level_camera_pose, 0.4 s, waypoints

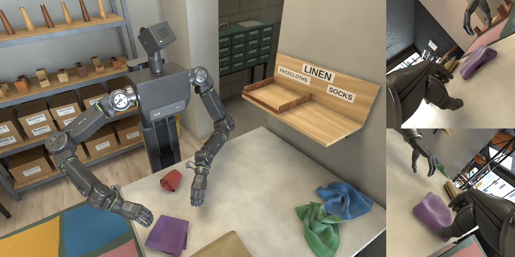R -257 816 533, 33 94 -7, 92 -34 -21, 49, tips 13 8 105, 17 70 105, 3 70 105, -10 71 102, -23 73 92. L -55 852 638, -11 88 -47, 19 48 86, 48, tips 12 -9 104, 18 -69 105, 3 -70 105, -11 -70 102, -23 -71 91. Base. Camera 907, -4 58 81, 100 8 0
R436704383533594493592466479049t500500500i500500500m500500500r500500500l500500500 L486713410489588453519548586048t500500500i500500500m500500500r500500500l500500500 B500500500

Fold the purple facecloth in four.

Rl500499500 L477715398492592461519540590037t500490500i499506500m500504500r500504500l500503500
